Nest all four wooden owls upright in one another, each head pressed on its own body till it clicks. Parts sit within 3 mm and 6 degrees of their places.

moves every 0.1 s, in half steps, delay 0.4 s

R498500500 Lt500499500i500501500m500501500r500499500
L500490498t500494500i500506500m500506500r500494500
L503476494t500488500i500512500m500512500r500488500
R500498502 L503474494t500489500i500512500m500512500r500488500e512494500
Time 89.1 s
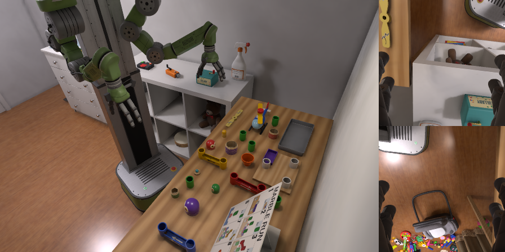C539 R421644448502600500575499434126t518426647i518574647m482574647r482426647e369611498 L519661554502600493412505547126t518574647i518426647m482426647r482574647e445622559

Lt500491500i500511500m500511500r500489500
L500496500t500494500i500511500m500511500r500489500
Lt500495500i500511500m500511500r500489500
Lt500495500i500511500m500511500r500489500
R498500500 Lt500493500i500511500m500511500r500489500
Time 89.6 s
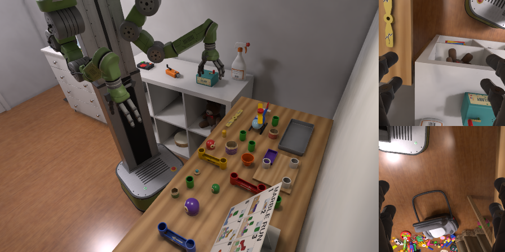C539 R421644448502600500575499434126t518426647i518574647m482574647r482426647e369611498 L520657553502600493412505547102t518560647i518441647m482441647r482559647e447621559

Lt500492500i500511500m500511500r500489500
Lt500491500i500512500m500512500r500488500
L498498502t500491500i500512500m500512500r500488500
Lt500491500i500512500m500512500r500488500
Lt500492500i500511500m500511500r500489500
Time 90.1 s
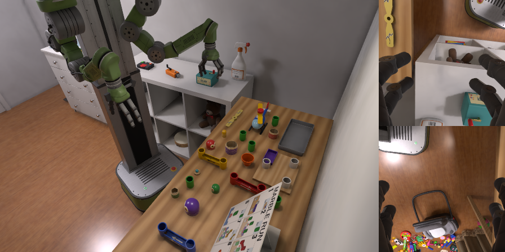C539 R421644448502600500575499434126t518426647i518574647m482574647r482426647e369611498 L520657553502600493412505547078t518551647i518456647m482456647r482544647e447621559

Lt500490500i500506500m500506500r500494500
Lt500488500i500504500m500504500r500496500
L500500502t500491500
L501504508504502499500t500494498i500511497m500511497r500489497
L503508519512506498500t500498500i500501500m500501500r500499500
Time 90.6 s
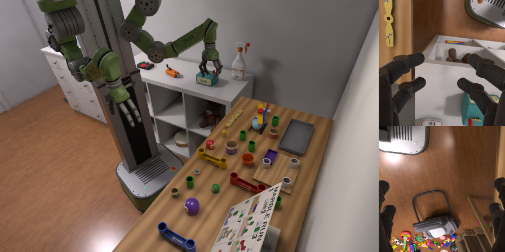C539 R421644448502600500575499434126t518426647i518574647m482574647r482426647e369611498 L520657554502600493412505547046t518535647i518473647m482473647r482527647e447621559

L506512529519508497500t500496499i500505499m500505499r500495499
L510514540525512498500t500498501i500496501m500496501r500504501
L513514550533514497500
L518512559539518496500
L523508566547522495500
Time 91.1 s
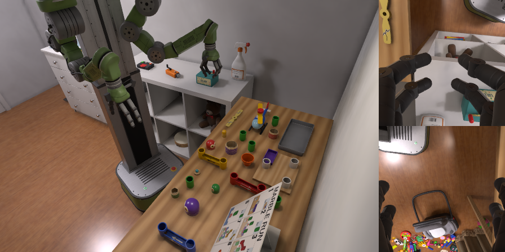C539 R421644448502600500575499434126t518426647i518574647m482574647r482426647e369611498 L521659557503600501414502551033t518527646i518478646m482478646r482522646e447622559

L528500573555528496500
L534488572561532499500
L543472567567534498500
L551458552575540499500
L563440525581546498500
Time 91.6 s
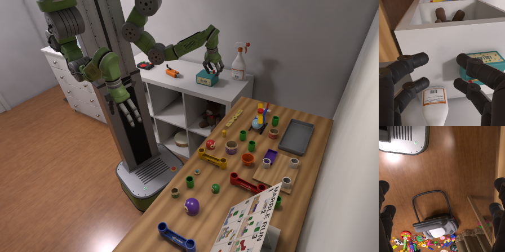C539 R421644448502600500575499434126t518426647i518574647m482574647r482426647e369611498 L528661576510591540426480564034t518525647i518475646m482475646r482525646e447624559

L574422489586552494500
L581412443585556488500
L578410398581560484500
L568408354576562479500
L551410316574566477500
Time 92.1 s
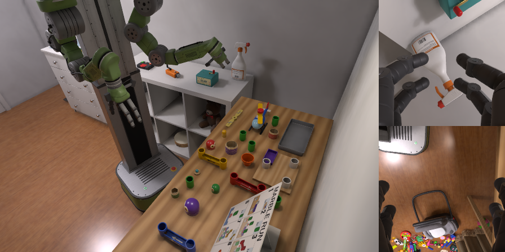C539 R421644448502600500575499434126t518426647i518574647m482574647r482426647e369611498 L542648585533553578448441562034t518525647i518475646m482475646r482525647e449626558

L526414279573570472500
L495420245573578468500
L458428211576584465500
L421448201578588465500
L403478227573586470500
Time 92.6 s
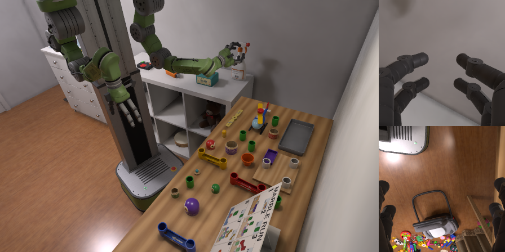C539 R421644448502600500575499434126t518426647i518574647m482574647r482426647e369611498 L559623544578490562462414535034t518525647i518475647m482475647r482525647e451630555

L405512278564578479500
L420538327556568490500
L437558367553562500500
L448572399549556507500
L455584425547550513500
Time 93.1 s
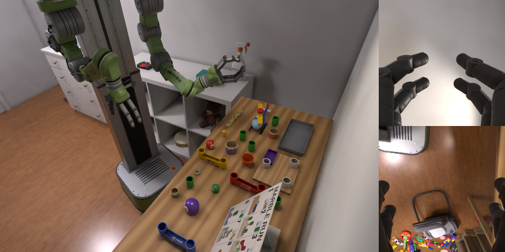C539 R421644448502600500575499434126t518426647i518574647m482574647r482426647e369611498 L540614468584454472454412506034t518525647i518475647m482475647r482525647e451632553

L454592441546548519500
L452594455545546521500
L448592466545544521500
L447582476546540517500e492532513
L448566482545540513500e500504502
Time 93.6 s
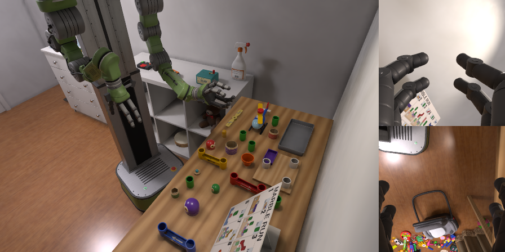C539 R421644448502600500575499434126t518426647i518574647m482574647r482426647e369611498 L526635444563483424461409488034t518525647i518475647m482475647r482525647e449632556

L449550486543540508500
L462538494542536502500
L477524503543532498500
L491508509544530492500
L502498516542528488500
